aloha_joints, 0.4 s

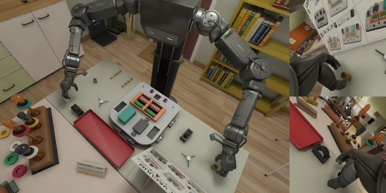R joints 59 63 -83 91 46 -41 50, 561 -351 83, 0 0 -100, 100 -4 0, 53, tips 12 7 105, 20 72 105, 6 72 105, -8 34 56, -18 33 50. L joints 42 68 -65 72 52 -35 45, 534 529 55, 0 0 -100, -92 -40 0, 40, tips 12 -13 104, 20 -66 106, 5 -66 106, -8 -33 56, -18 -33 50. Torso joints 811. Base. Camera 833 251 813, -52 -24 -82, -47 88 4
[0.734, 1.189, -1.136, 1.265, 0.902, -0.604, 0.790, 0.49, 0.012, -0.013, 0.104, 0.020, -0.066, 0.106, 0.005, -0.066, 0.106, -0.008, -0.033, 0.056, -0.018, -0.033, 0.050, 1.025, 1.098, -1.444, 1.587, 0.802, -0.716, 0.867, 0.66, 0.012, 0.007, 0.105, 0.020, 0.072, 0.105, 0.006, 0.072, 0.105, -0.008, 0.034, 0.056, -0.018, 0.033, 0.050, 0.811, 0.000, 0.000, 0.000]

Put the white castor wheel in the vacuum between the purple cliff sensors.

[0.734, 1.189, -1.136, 1.265, 0.903, -0.604, 0.790, 0.50, 0.013, -0.014, 0.104, 0.020, -0.066, 0.105, 0.005, -0.066, 0.105, -0.009, -0.033, 0.056, -0.017, -0.033, 0.050, 1.013, 1.040, -1.420, 1.362, 0.849, -0.680, 0.853, 0.66, 0.012, 0.007, 0.105, 0.020, 0.072, 0.105, 0.006, 0.072, 0.105, -0.008, 0.034, 0.055, -0.017, 0.033, 0.049, 0.811, 0.000, 0.000, 0.000]
